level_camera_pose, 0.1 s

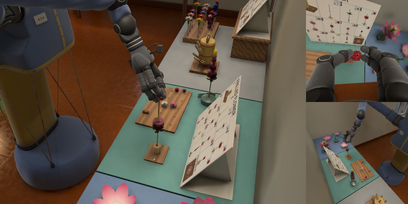R 31 667 898, 46 81 -35, -31 -23 -92, 21, tips 0 -23 176, 15 18 177, -15 23 178. Camera 981, 0 62 79, 100 -1 0
R508667474546581465469477408021t500500500i500500500m500500500

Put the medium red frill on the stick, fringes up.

R508668474547581465469477408006t500505499i500500501m500494498
